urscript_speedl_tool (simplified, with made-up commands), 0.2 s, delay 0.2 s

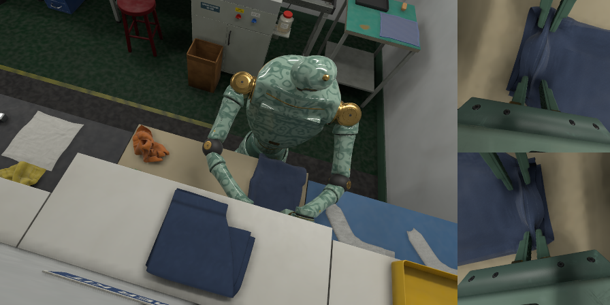R 219 1158 227, 32 93 -19, -18 -14 -97, 11. L 332 1165 213, -34 94 -9, 11 13 99, 24. Base. Camera 1198, 9 89 46, 99 -10 0

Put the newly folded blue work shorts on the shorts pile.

right: speedl(in_tool([0.000, 0.000, 0.000, 0.00, 0.00, 0.00]), a=5)
right: rq_move(242)
left: speedl(in_tool([0.005, 0.004, -0.018, 0.07, -0.04, 0.00]), a=5)
left: rq_move(142)
set_base([0.000, 0.000, 0.00])
